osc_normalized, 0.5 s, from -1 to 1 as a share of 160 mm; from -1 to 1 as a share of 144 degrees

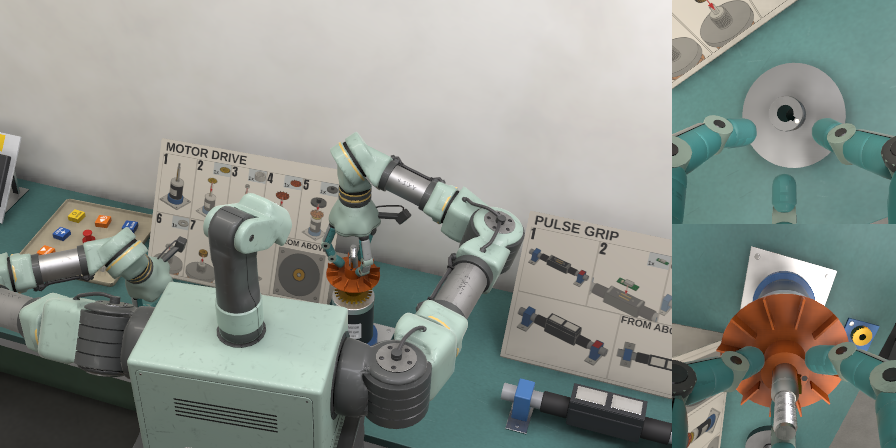R 495 -63 1026, 0 0 -100, -92 39 0, 34, tips 0 -24 146, 22 12 146, -22 12 146. L 445 308 911, 50 -9 -86, -14 -99 2, 44, tips 0 30 146, 26 -15 146, -26 -15 146. Base. Camera -916 -349 2258, 76 17 -62, 22 -98 -1

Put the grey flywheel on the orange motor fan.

[-0.211, 0.067, 0.396, 0.057, -0.124, -0.052, 0.39, 0.000, -0.023, 0.000, 0.016, 0.010, 0.000, -0.015, 0.014, 0.001, 0.086, -0.013, -0.043, 0.016, 0.079, 0.000, 0.38, 0.000, 0.000, 0.000, 0.000, 0.000, 0.000, 0.000, 0.000, 0.000, 0.000, 0.000, 0.000]
